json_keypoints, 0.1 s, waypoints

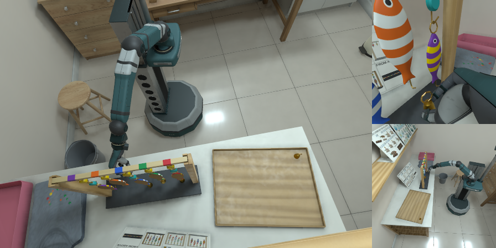R -30 -784 938, 46 -46 -76, -80 -58 -13, 9, tips 15 29 124, 15 60 126, 6 45 63. Base. Camera 366 -936 1908, -12 39 -91, 99 7 -10
{"arm": {"points": [-84.8, -729.4, 1029.0, -18.2, -775.9, 939.4, -41.4, -792.8, 935.6], "thumb": [15.3, 28.8, 124.4], "index": [15.4, 60.4, 126.0], "middle": [6.4, 45.1, 62.7]}, "base": [0.0, 0.0, 0.000]}

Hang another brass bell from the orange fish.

{"arm": {"points": [-77.7, -757.0, 1022.7, -14.7, -809.6, 934.6, -30.6, -821.7, 932.8], "thumb": [16.2, 37.9, 122.4], "index": [16.5, 52.0, 123.5], "middle": [6.4, 45.1, 62.6]}, "base": [-0.1, 0.0, 0.001]}
